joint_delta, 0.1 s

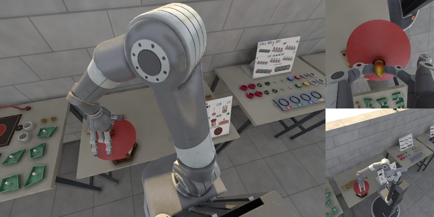R joints -19 17 25 120 -23 54 -123, 388 298 1045, -2 0 -100, -93 37 2, 20, tips 0 -25 157, 30 110 169, 0 19 158, -30 115 164. Torso joints 821. Base. Camera 9 133 1681, 55 -19 -81, -33 -95 0

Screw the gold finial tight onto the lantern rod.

R467493461503521494724485t500515493i500499501m500477487r500492505 B500500500
